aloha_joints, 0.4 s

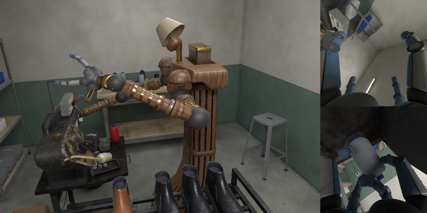R joints 23 68 -83 49 78 -33 -13, 1037 -106 860, 62 41 -67, 56 37 74, 39, tips 0 -85 179, 38 0 182, 0 -26 113, -39 1 182. L joints 95 93 -62 108 -30 35 50, 661 440 1524, 75 -66 0, 66 75 -4, 195, tips 0 110 179, 110 0 179, 0 -110 179, -110 0 179. Torso joints 325. Base. Camera 376 1746 1823, -10 -93 -36, -99 12 -4
[1.658, 1.624, -1.088, 1.877, -0.517, 0.618, 0.868, 1.00, 0.000, 0.110, 0.179, 0.110, 0.000, 0.179, 0.000, -0.110, 0.179, -0.110, 0.000, 0.179, 0.406, 1.179, -1.451, 0.858, 1.362, -0.572, -0.220, 0.20, 0.000, -0.085, 0.179, 0.038, 0.000, 0.182, 0.000, -0.026, 0.113, -0.039, 0.001, 0.182, 0.325, 0.000, 0.000, 0.000]

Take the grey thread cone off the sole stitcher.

[1.660, 1.623, -1.087, 1.879, -0.517, 0.617, 0.867, 1.00, 0.000, 0.110, 0.179, 0.110, 0.000, 0.179, 0.000, -0.110, 0.179, -0.110, 0.000, 0.179, 0.427, 1.200, -1.450, 0.906, 1.336, -0.600, -0.173, 0.20, 0.000, -0.085, 0.178, 0.026, 0.000, 0.178, 0.000, -0.026, 0.112, -0.026, 0.000, 0.178, 0.325, 0.000, 0.000, 0.000]
